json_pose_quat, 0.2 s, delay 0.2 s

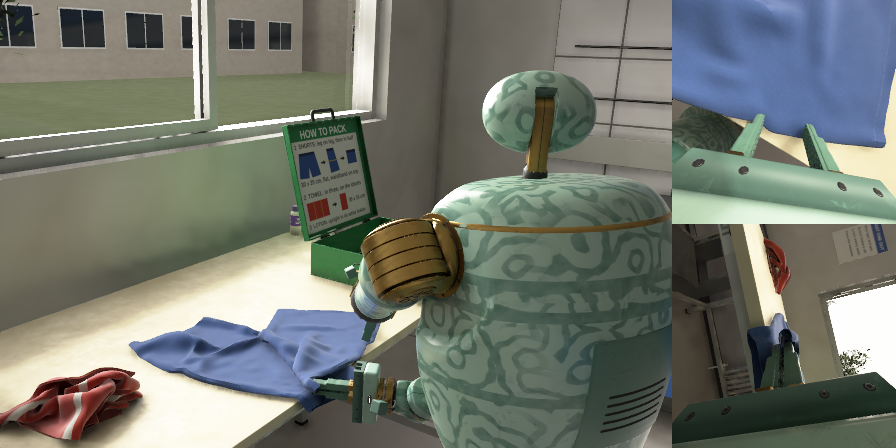R 385 200 21, 65 76 0, 1 0 100, 3. L 557 -29 26, 17 18 -97, 73 -68 0, 54. Base. Camera -643 761 684, 84 -48 -27, -49 -87 3
{"right": {"position": [0.385, 0.200, 0.021], "rotation": [0.240, 0.248, 0.664, 0.663], "gripper": 0.003}, "left": {"position": [0.557, -0.029, 0.026], "rotation": [0.048, -0.910, -0.396, -0.116], "gripper": 0.054}, "base": [0.000, 0.000, 0.000]}

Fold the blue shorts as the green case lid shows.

{"right": {"position": [0.385, 0.200, 0.020], "rotation": [0.240, 0.247, 0.664, 0.663], "gripper": 0.000}, "left": {"position": [0.557, -0.030, 0.018], "rotation": [0.045, -0.910, -0.397, -0.116]}}
